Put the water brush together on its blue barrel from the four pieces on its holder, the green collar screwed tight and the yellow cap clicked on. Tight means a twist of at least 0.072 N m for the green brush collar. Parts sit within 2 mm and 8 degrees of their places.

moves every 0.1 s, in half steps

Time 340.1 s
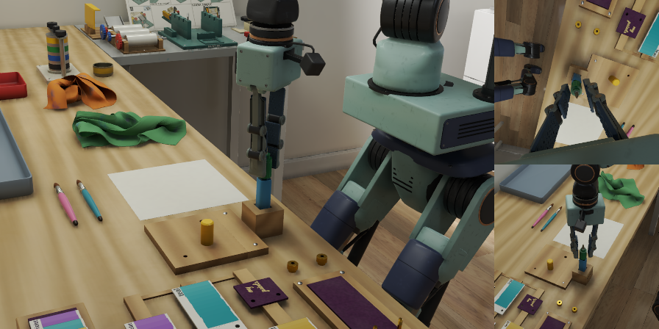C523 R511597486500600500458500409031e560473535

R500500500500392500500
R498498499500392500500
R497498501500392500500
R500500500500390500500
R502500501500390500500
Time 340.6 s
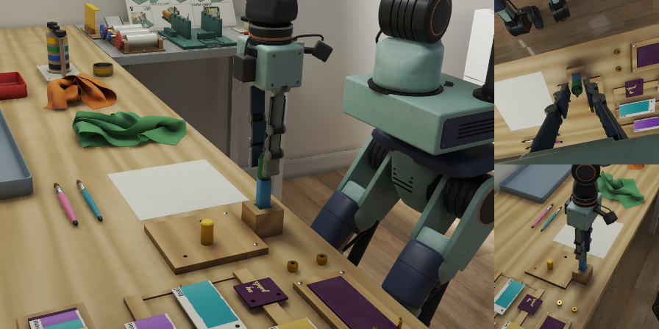C523 R510597486500600500556500417031e556473539

R500500500500392500500
R500500500500392500500
R500500500500392500500
R500500500500390500500
R500500500500390500500
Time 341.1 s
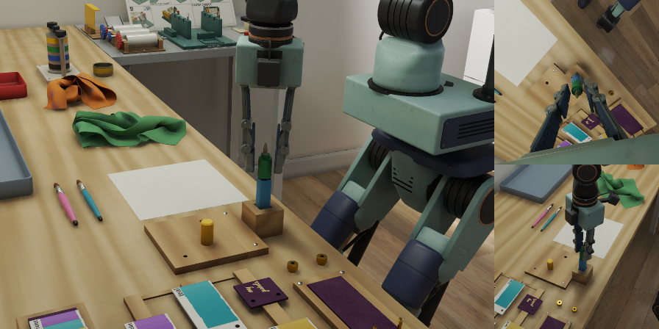C523 R511597486500600500600500504031e552473542

R500500500500390500500
R500500500500392500500
R498500499500392500500
R498500499500390500500
R500500500500390500500
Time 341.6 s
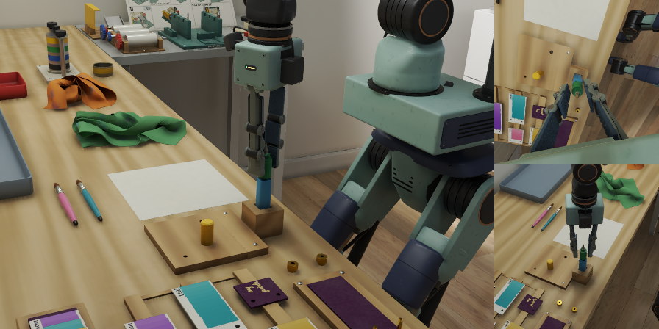C523 R510597486500600500556499583031e547474546

R500500500500392500500
R499500502500392500500
R500500500498392499500
R500500500498392499500
R500500500500394500500
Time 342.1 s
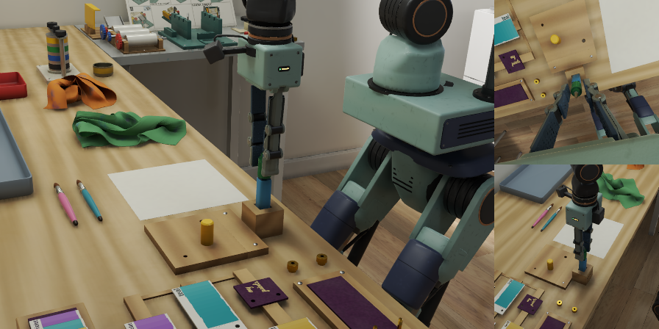C523 R510597486500600500450500586031e541476551

R500500500500412500500
R500500500500438500500
R500500500500468500500
hold
hold
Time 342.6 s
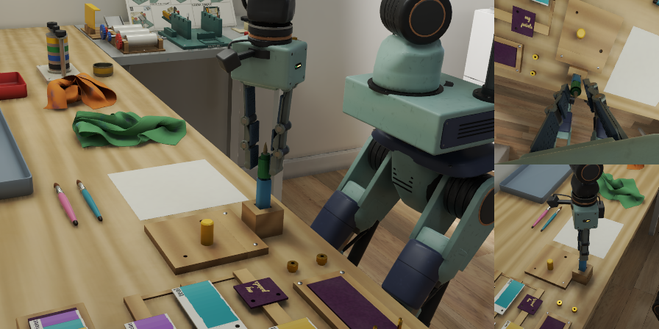C523 R510597486500600500414500552031e537477553

R500500500500500500485
hold
hold
hold
hold
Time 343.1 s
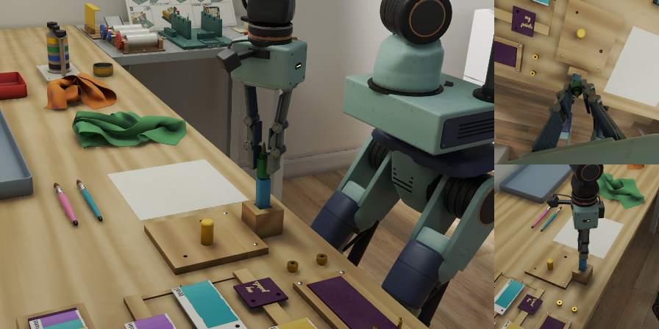C523 R510597486500600500414500552020e537477553

hold
R500500500500504500500
R500500500500524500500
R500502500500548500500
R500502500500576500500
R500502500500596500500
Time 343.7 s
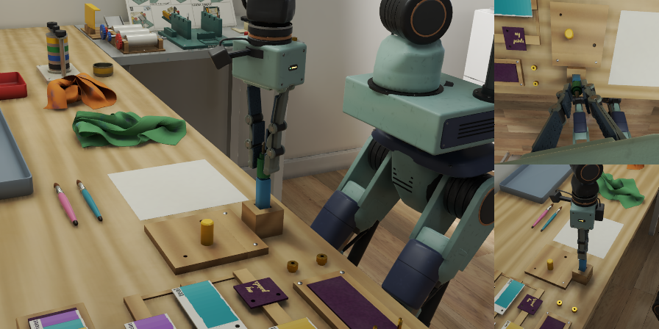C523 R510597486500600500437500578020e540476551

R500502500500606500500
R500502500500610500500
R500502500500610500500
R501502498500608500500
R501502498499608502500
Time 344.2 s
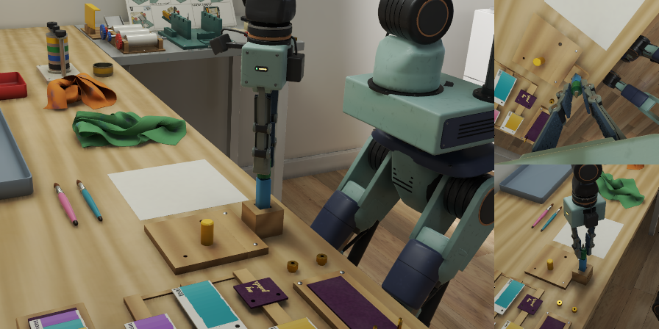C523 R510597487501600500524500597020e546474547

R500502500499608502500
R500502500500610500500
R500502500500610500500
R500502500500608500500
R498502499500608500500
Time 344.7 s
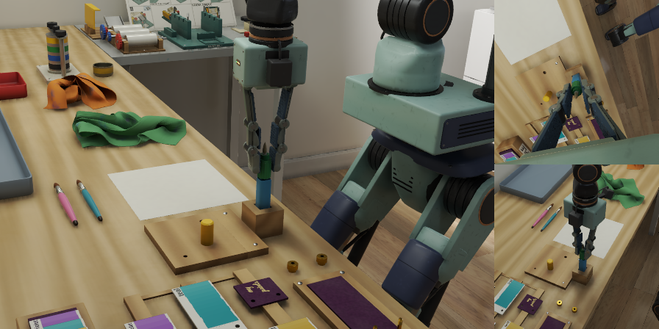C523 R511597487500600500598500520020e551473543

R498502499500608500500
R498502499500608500500
R500502500499610502500
R500502500499608502500
R498502499499608502500
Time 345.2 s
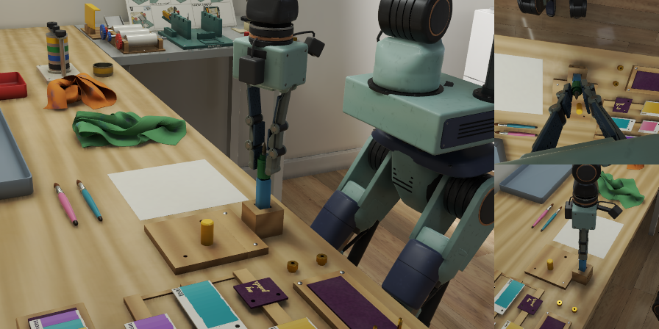C523 R511597487500600500568500426020e555473539

R498502499500608500500
R500502500500610500500
R500502500500608500500
R500502500500608500500
R500502500500610500500
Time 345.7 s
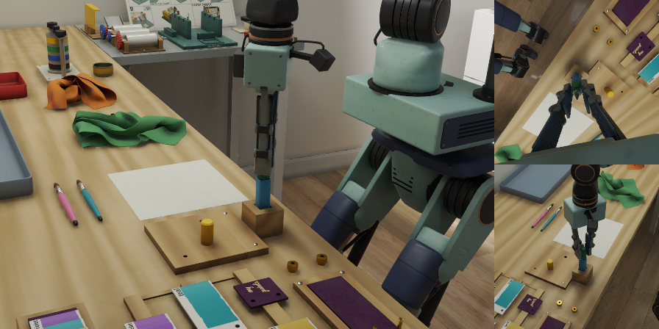C523 R510597487500600500472500404020e559473536

R500502500500608500500
R500502500499608502500
R501502498499608502500
R501502498500610500500
R500502500498608499500
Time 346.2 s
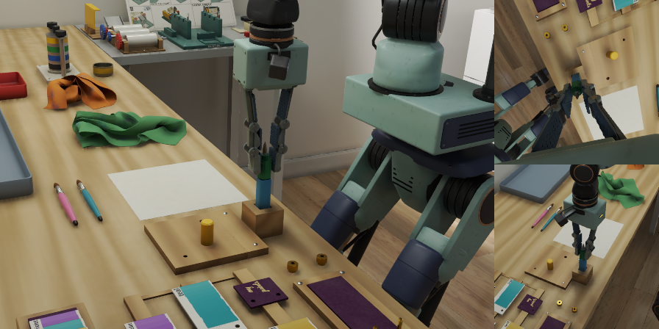C523 R511597487500600501406500465020e563474532

R500502500500608500500
R500502500500610500500
R500502500500606500500
R499502502500586500500
R499502502502562501500e521508478
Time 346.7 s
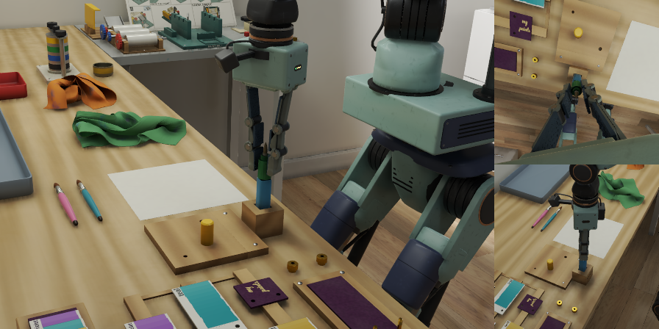C523 R511597486501600500423501563021e568475528

R500502500502536501500
hold
hold
R498502499500500500513
hold
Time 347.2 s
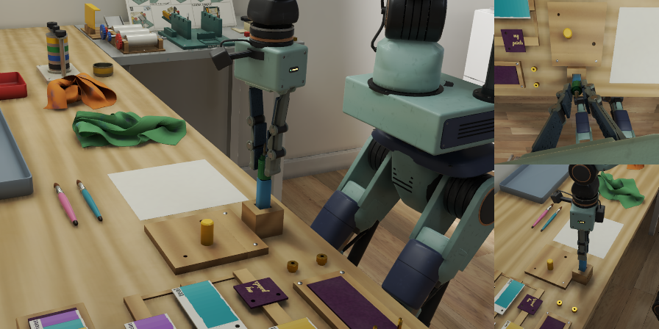C523 R511597486500600500434500575020e570476526

hold
hold
R502498501500498500500
R502486501500490500500
R500470500500476500500
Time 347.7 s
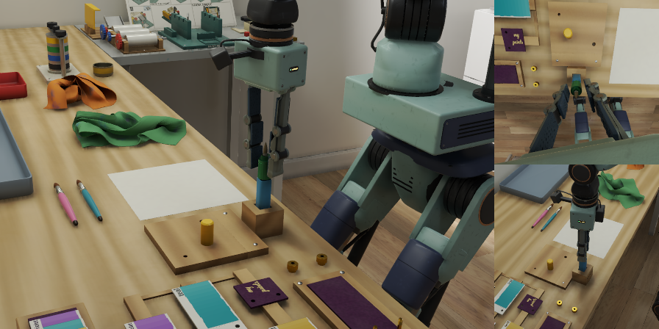C523 R511597487500600500432500573034e570475526

R498444499500454500500
R493428495500434500500
R467442474500420500500
R438476450500412500500
R423510438500404500500
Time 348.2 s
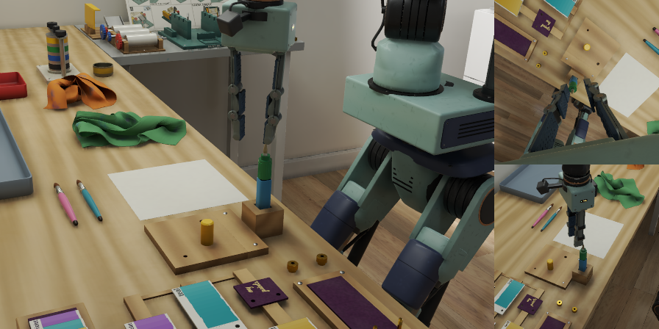C523 R504583481500600500402500518034e566474529

R424532441500400500500
R440556456500398500500
R457578466499398502500
R477590483497408501500
R492588493497422501500
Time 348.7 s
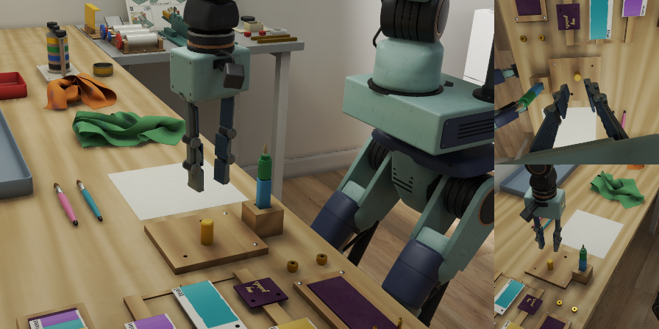C523 R489599470500600501427501432034e549487519

R498566499497446501500
R500542500499466502500
R500520500499484502500
hold
hold
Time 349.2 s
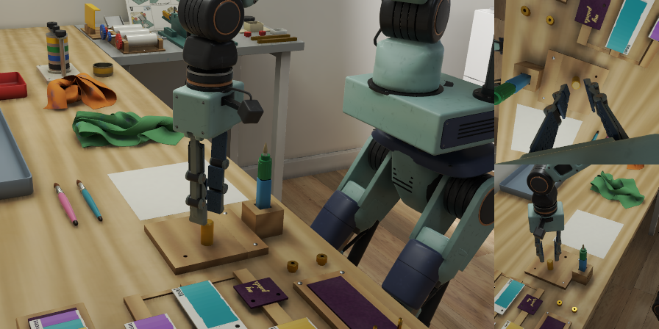C523 R489609470500600500450500414034e545490517

hold
R500508500
R500516500
R502528501
R502534501
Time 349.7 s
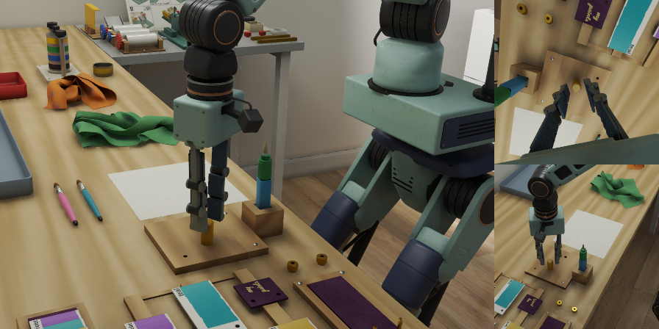C523 R489614470500600500449500414034e544492516

R500528500
R499518502
hold
R500502500
hold
hold
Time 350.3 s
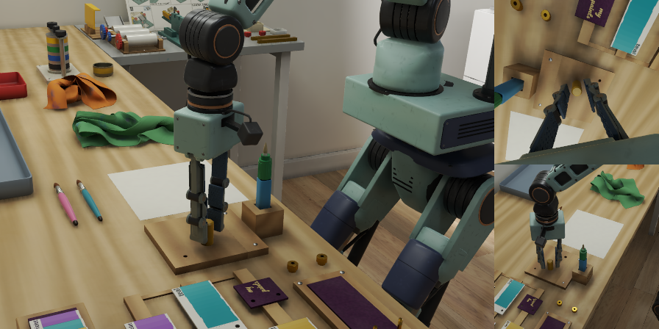C523 R489617470500600500449500414034e543493515

R498500499500500500476
hold
R500500500
hold
hold
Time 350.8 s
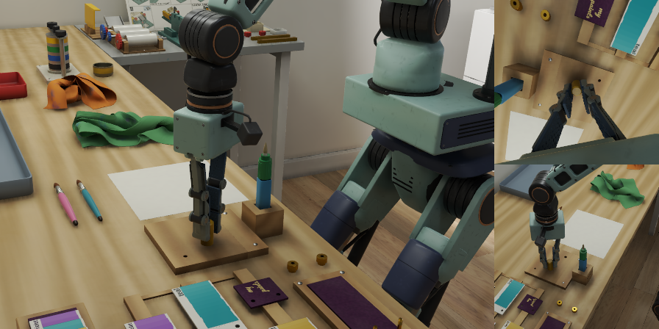C523 R489617470500600500449500414018e543493515

hold
R500494500
R500482500
R500462500500498500500
R500440500500494500500
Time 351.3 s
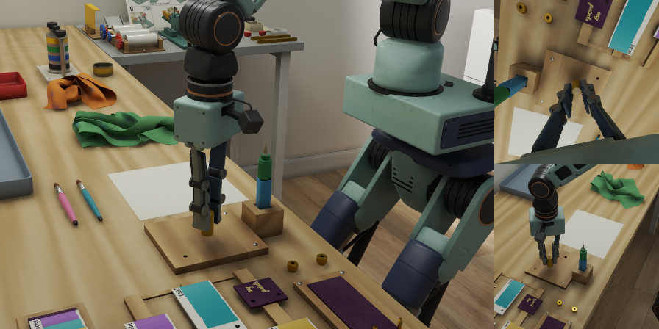C523 R489611470499600500450500413018e544492516

R500418500501492498500
R502402501501490498500
R506396507500488500500
R516394515502486501500
R536410529503484499500
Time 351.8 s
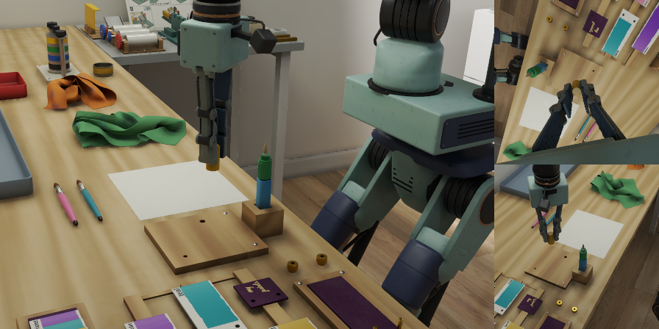C523 R492584472499600500460499408018e551481526

R558438544501484498500
R573466556500484500500
R574488558501486498500
R561506547503490499500
R539514528503494499500
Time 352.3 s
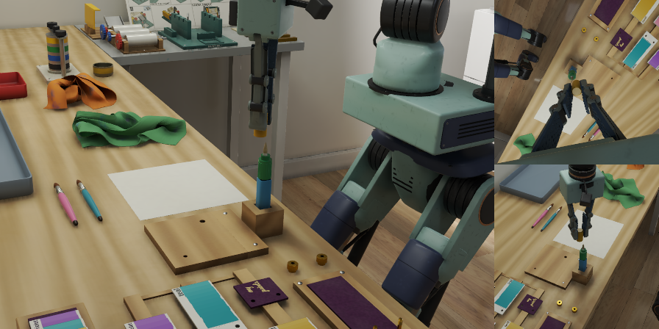C523 R509579485499600500472499404018e564470541

R519514512501496498500
R507506505501498498500
R499502502
hold
hold
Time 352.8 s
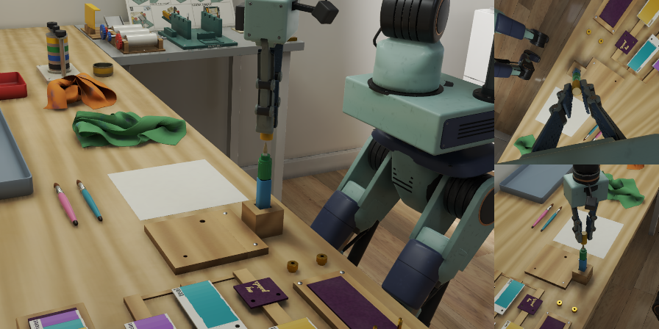C523 R511580486500600500473500404018e565469542

hold
hold
R500512500
R500524500
R500528500
R500526500
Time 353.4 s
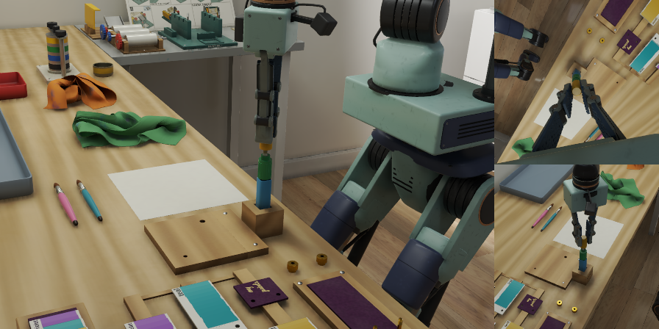C523 R511585486500600500473500404018e564470541

R500516500
hold
hold
hold
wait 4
R500500500499500497500
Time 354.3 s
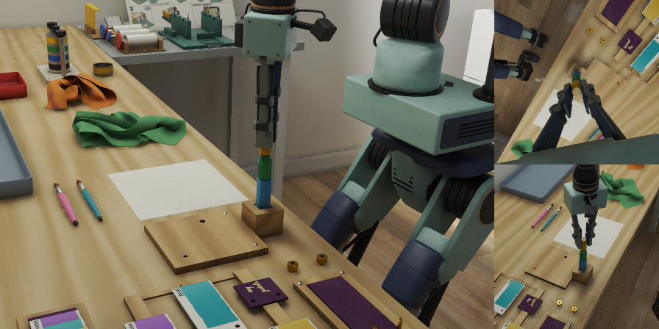C523 R511586486500600500473500404018e563470540

hold
R500502500
R500502500
R500502500
R500506500
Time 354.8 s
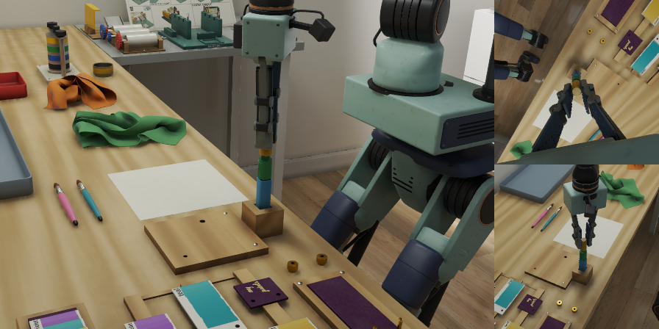C523 R511587486501600500473500404018e563471540

R500510500
R500510500
R500510500
hold
R500504500
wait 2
R500508500
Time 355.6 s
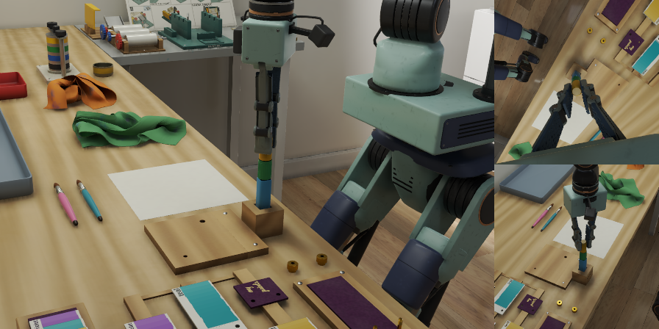C523 R511589486501600499473500404018e562471539

R500512500
R500518500
R500522500
R500526500
R500530500
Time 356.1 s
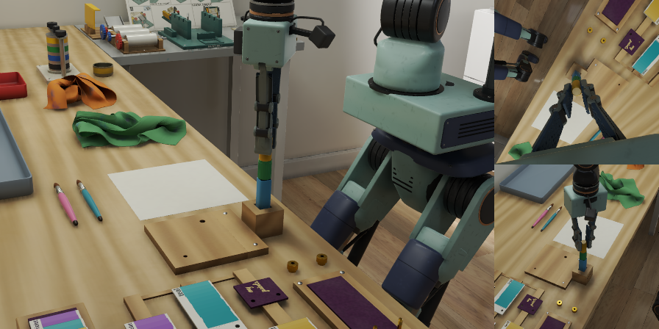C523 R511589486501600499473499404018e562471539

hold
hold
hold
R500520500
R500510500
R500500500
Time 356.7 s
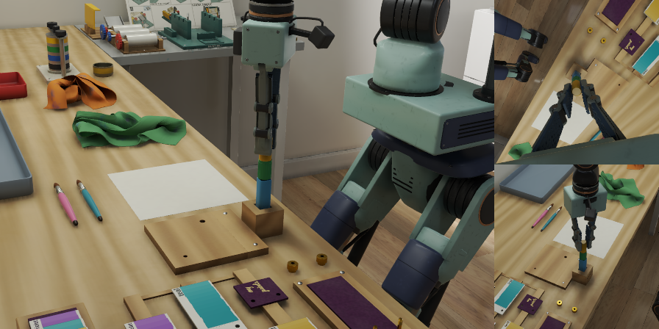C523 R511589486501600499473500404018e562471539

R500492500
R500490500
hold
hold
hold
R500502500
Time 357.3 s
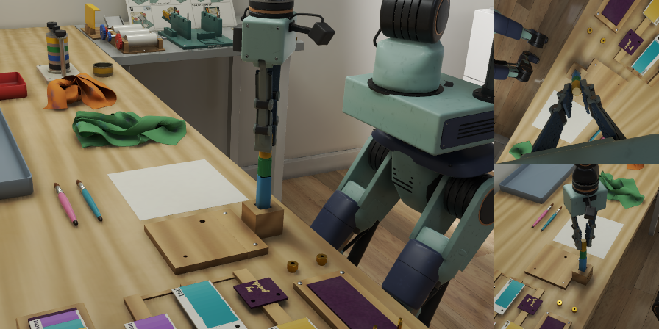C523 R510588486501600500473500404018e562471539

R500504500
R500506500
R500508500500500500522
hold
hold
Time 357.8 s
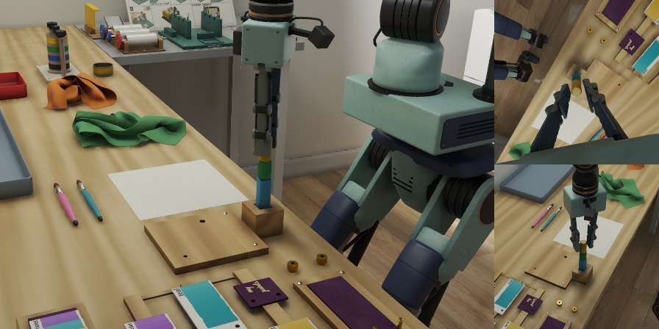C523 R510589486501600500473500404036e562471539

hold
R500498500
R500490500
R500478500
R500456500
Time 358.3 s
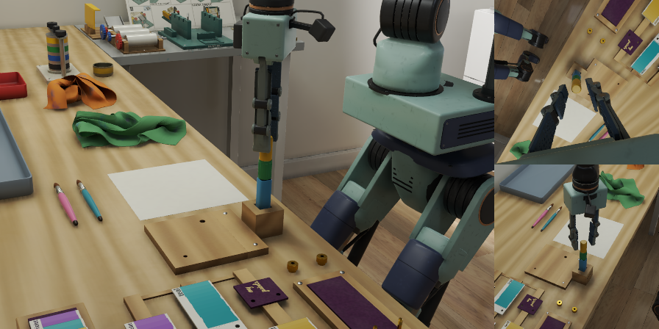C523 R511586486501600500473500404040e563471540

R500436500
R500426500
R500430500
R502450501
R500470500
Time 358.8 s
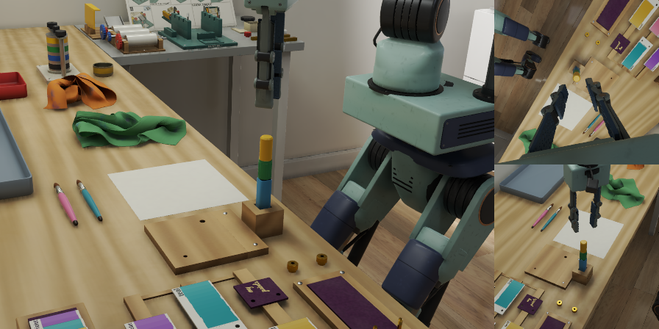C523 R511569487501600499473500404040e567468546

R501486498
R500496500
hold
hold
hold
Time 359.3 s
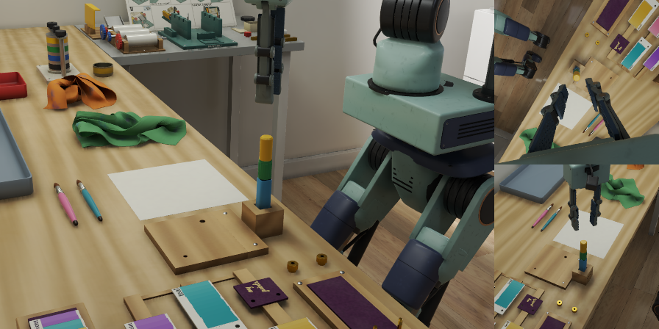C523 R511568486501600500473500404040e567468546

hold
hold
hold
hold
hold
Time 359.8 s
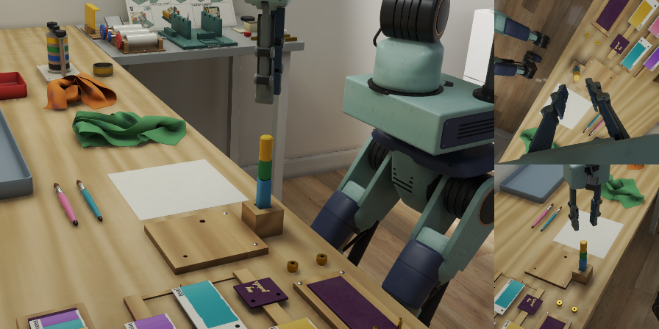C523 R511568487501600500473500404040e567468546

done
